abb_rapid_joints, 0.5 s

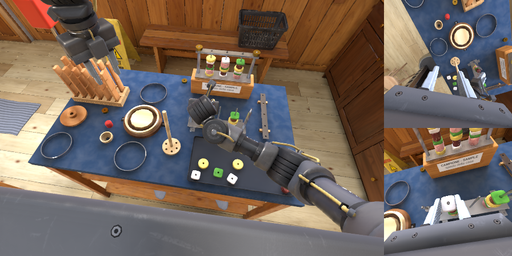R joints 39 2 -70 83 30 -79 -138, 617 16 156, 71 -2 -70, -3 -100 0, 33. L joints 134 36 -127 118 -66 26 -142, 465 280 422, 0 0 -100, 78 -62 0, 44. Torso joints 875. Base. Head 7 58. Camera 117 8 756, 53 6 -85, 12 -99 0
T_ROB_R: MoveAbsJ [39.4,1.5,-70.3,83.1,30.2,-79.3,-138.0], vmax, fine, tool0;
T_ROB_R: g_MoveTo 33.4;
T_ROB_L: MoveAbsJ [133.8,35.8,-127.1,117.9,-66.2,26.4,-142.3], vmax, fine, tool0;
T_ROB_L: g_MoveTo 44.3;
Set_torso [874.6];
Set_base [0.0,0.0,0.0];
Set_head [7.0,58.0];

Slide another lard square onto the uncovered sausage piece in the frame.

T_ROB_R: MoveAbsJ [35.8,0.2,-69.7,75.0,27.5,-70.6,-135.3], vmax, fine, tool0;
T_ROB_R: g_MoveTo 27.4;
T_ROB_L: MoveAbsJ [133.7,35.7,-127.1,117.6,-66.2,26.5,-142.5], vmax, fine, tool0;
Set_head [6.9,58.0];
